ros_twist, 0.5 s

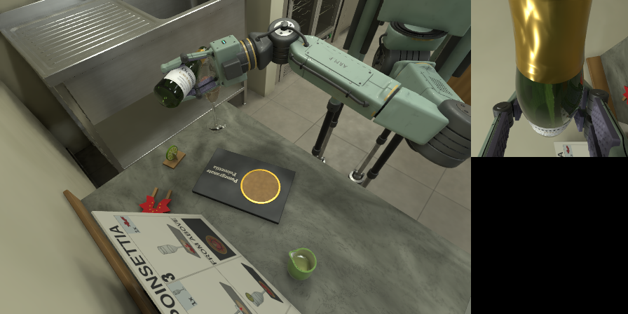R 710 -395 1126, 76 -63 -15, -2 21 -98, 53. Base. Camera 1008 -44 1434, -49 -35 -80, -53 85 -4

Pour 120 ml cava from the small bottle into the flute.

twist: {linear: {x: -0.001, y: 0.001, z: 0.008}, angular: {x: 0.02, y: -0.07, z: 0.00}}
gripper: {position: 0.043}
cmd_vel: {linear: {x: 0.000, y: 0.000}, angular: {z: 0.000}}
